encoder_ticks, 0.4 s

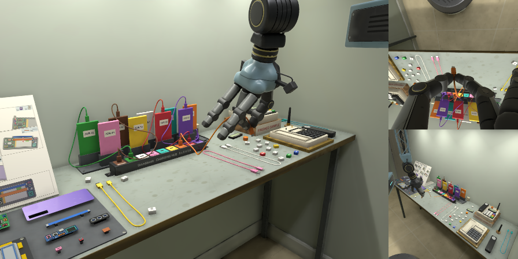R joints -66 41 -5 139 47 -14 -104, 331 370 1029, 28 4 -96, -49 87 -11, 1, tips 0 -12 175, 30 126 156, 0 12 178, -30 129 153. Torso joints 769. Base. Camera -398 589 1231, 95 -9 -29, -9 -100 0
1293,2520,1994,3624,2586,1886,860,1,0,-12,175,30,126,156,0,12,178,-30,129,153,769,0,0,2048

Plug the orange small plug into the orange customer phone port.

1131,2421,1749,3583,2600,2078,766,0,0,-7,173,30,127,155,0,5,176,-30,128,153,769,0,0,2048
